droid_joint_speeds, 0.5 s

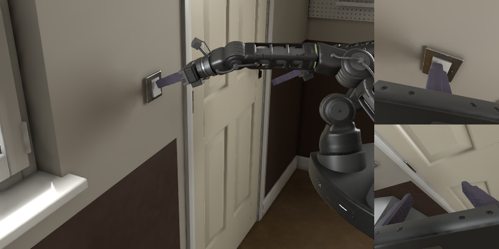R joints 25 -60 -66 124 18 59 104, 116 -544 1077, 91 -16 -38, -30 -88 -37, 110. L joints 100 -65 108 67 73 30 145, 647 -288 1211, 75 -53 -41, -58 -82 0, 0. Torso joints 531. Camera 932 1063 1679, -24 -88 -41, -96 27 -2

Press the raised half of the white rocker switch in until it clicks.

[0.00, 0.00, 0.00, 0.00, 0.00, 0.00, 0.00, 0.00, -0.41, 0.23, -0.23, 0.57, -0.26, 0.34, 0.02, 0.49, 0.000]
